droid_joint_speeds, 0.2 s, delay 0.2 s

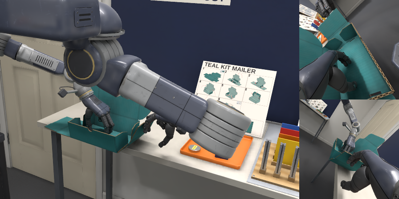R joints 86 71 -110 91 141 -61 -99, 386 -225 883, 10 47 -88, 19 86 48, 53, tips 15 13 125, 23 81 126, 7 81 126, -10 41 65, -21 39 59. L joints 37 77 -113 90 101 -36 -45, 432 37 817, 4 1 -100, -5 100 1, 55, tips 14 -13 124, 24 -84 124, 7 -83 125, -9 -41 64, -21 -40 58. Torso joints 573. Base. Camera -469 -616 1344, 85 41 -33, 45 -89 5

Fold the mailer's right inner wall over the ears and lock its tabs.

[-0.44, 0.13, 0.14, 0.08, -0.02, 0.12, 0.28, 0.38, 0.000, 0.000, 0.000, 0.000, 0.000, 0.000, 0.000, 0.000, 0.000, 0.000, 0.000, 0.000, 0.000, 0.000, 0.000, 0.00, 0.01, 0.00, 0.01, 0.00, 0.00, 0.01, 0.41, 0.000, 0.000, 0.000, 0.000, 0.000, 0.000, 0.000, 0.000, 0.000, 0.000, 0.000, 0.000, 0.000, 0.000, 0.000, -0.002, 0.000, 0.000, 0.00]
